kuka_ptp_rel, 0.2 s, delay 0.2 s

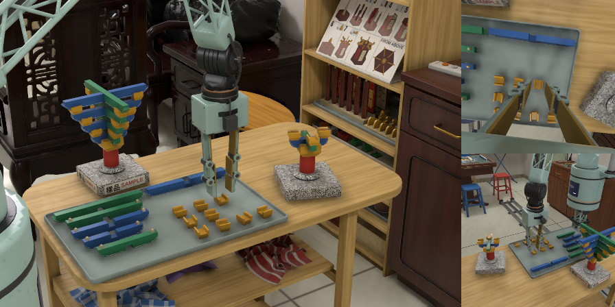R joints -30 62 97 0 21 -59, 727 405 64, 0 0 -100, 100 -2 0, 40. Torso joints 228. Base. Camera -79 -1015 923, 46 78 -43, 86 -51 -1

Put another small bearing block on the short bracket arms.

PTP_REL {A1 -0.03, A2 0.54, A3 -0.15, A4 0.01, A5 -0.40, A6 0.01}
